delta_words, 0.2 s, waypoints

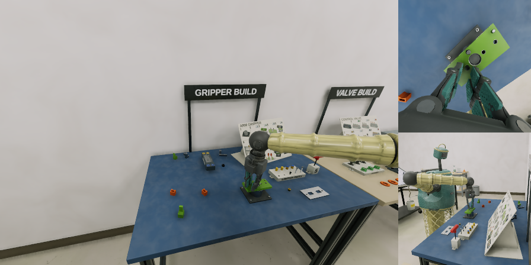R 253 478 493, 0 100 -1, 67 -1 -74, 20. Base. Camera 559, 0 39 92, 100 0 0

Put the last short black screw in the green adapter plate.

R right 14 up 23 away 7 open 6 B500500500
